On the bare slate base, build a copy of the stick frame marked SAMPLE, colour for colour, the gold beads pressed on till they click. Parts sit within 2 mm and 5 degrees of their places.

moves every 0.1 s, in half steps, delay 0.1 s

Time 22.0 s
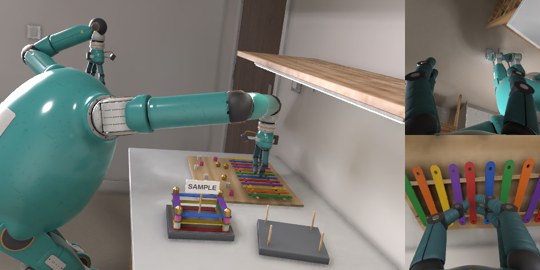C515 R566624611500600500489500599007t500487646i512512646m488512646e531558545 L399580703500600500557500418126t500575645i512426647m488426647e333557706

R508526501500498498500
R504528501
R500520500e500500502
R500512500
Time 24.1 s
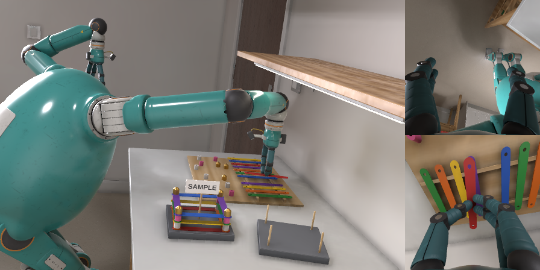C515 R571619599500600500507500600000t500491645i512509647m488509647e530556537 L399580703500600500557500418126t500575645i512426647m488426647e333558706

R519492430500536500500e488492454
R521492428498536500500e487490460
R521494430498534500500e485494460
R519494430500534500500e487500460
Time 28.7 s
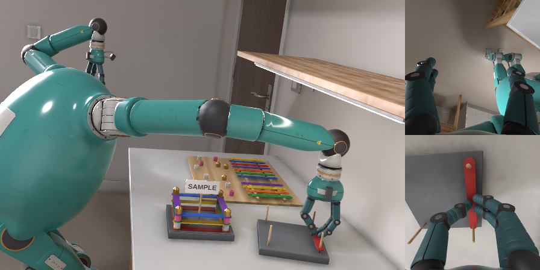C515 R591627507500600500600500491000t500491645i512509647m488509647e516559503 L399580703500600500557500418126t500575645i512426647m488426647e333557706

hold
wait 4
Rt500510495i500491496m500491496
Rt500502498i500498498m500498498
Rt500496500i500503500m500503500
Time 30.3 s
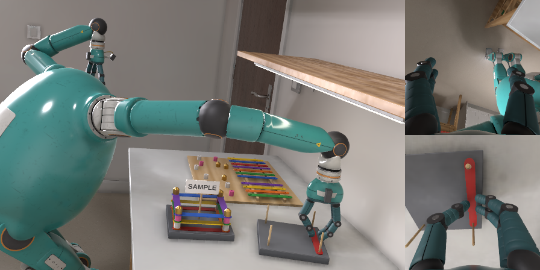C515 R591626507500600500600500491008t500487645i512513647m488512647e516559503 L399580703500600500557500418126t500575645i512426647m488426647e333557706

R499434504
R495438522500494500500i500499500
R490452543500484500500
R487476571500474500500
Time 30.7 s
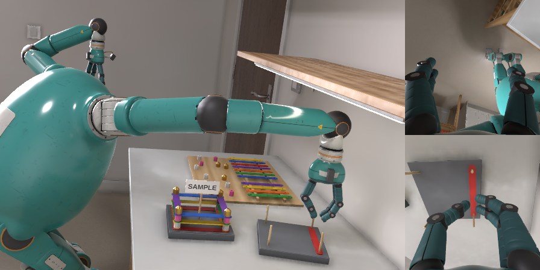C515 R590614511500600500600500495008t500487645i512512647m488512647e515557503 L399580703500600500557500418126t500575645i512426647m488426647e333557706

R482496592500468500500
R481504602500464500500e506490513
R481502602500464502500
R479504602500466500500
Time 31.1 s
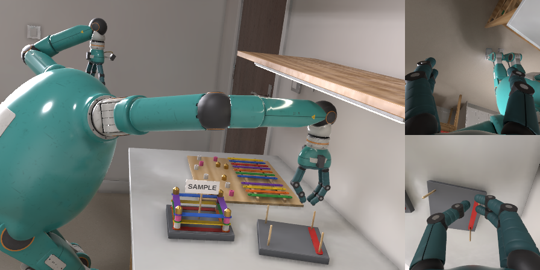C515 R586612531501600500598499520008t500487645i512512647m488512647e515555504 L399580703500600500557500418126t500575645i512426647m488426647e333557706

R479510600500466500500
R481512602502464500500
R481512600502464502500
R479512602500464502500
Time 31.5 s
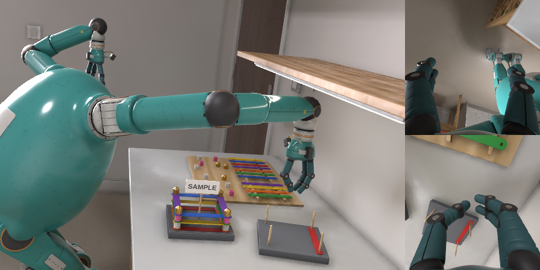C515 R582614553501600500589500545008t500487645i512512647m488512647e519554509 L399580703500600500557500418126t500575645i512426647m488426647e333558706

R479510602500464500500
R481510600502464500500e522496551
R481512598502466500500
R481510600500466500500
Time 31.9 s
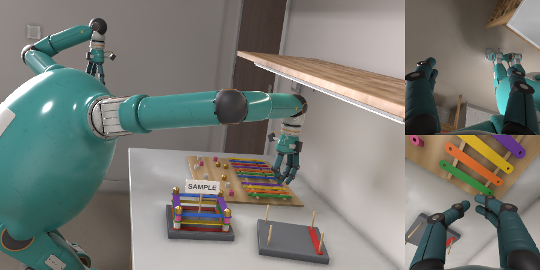C515 R578616576500600500574500568008t500487645i512512647m488512647e524554520 L399580703500600500557500418126t500575645i512426647m488426647e333558706

R481512600500464500500
R481510600500464500500
R481510600502466500500e516504577
R481512602502464500500e510504578
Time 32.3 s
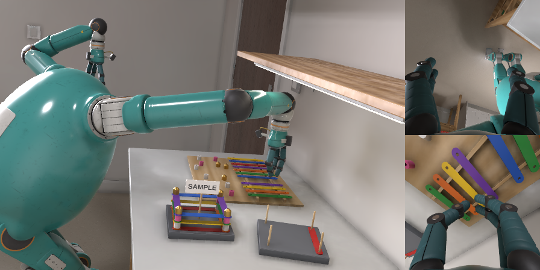C515 R574619598500600500553500585008t500487645i512512647m488512647e529556535 L399580703500600500557500418126t500575645i512426647m488426647e333557706

R481510600500464498500e508508582
R481510600500466500500e503510587
R481510600500466500500
R481512600500464500500
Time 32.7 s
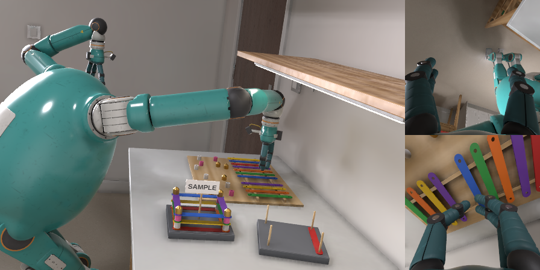C515 R569621621500600500528500596008t500487645i512512647m488512647e531557554 L399580703500600500557500418126t500575645i512426647m488426647e333557706

R481512602502464500500
R481510598502466498500
R483510589500468498500
R486508575500474500500
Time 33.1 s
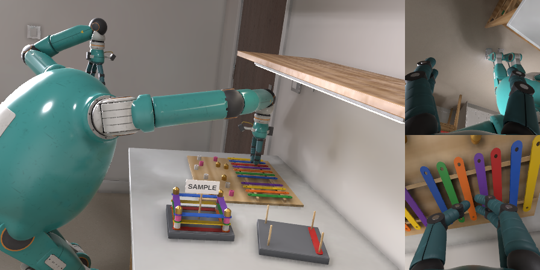C515 R565623643500600500502500600008t500487645i512512647m488512647e528562575 L399580703500600500557500418126t500575645i512426647m488426647e333557706

R491506555500482500500
R496504534500488498500
R498502516
hold
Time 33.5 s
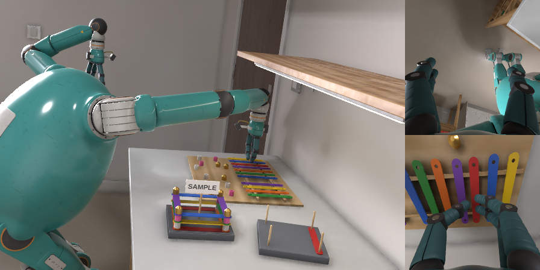C515 R563625653500600499489501599008t500487645i512512647m488512647e522566590 L399580703500600500557500418126t500575645i512426647m488426647e333557706

hold
hold
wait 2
R498512504500498500500
R495524507
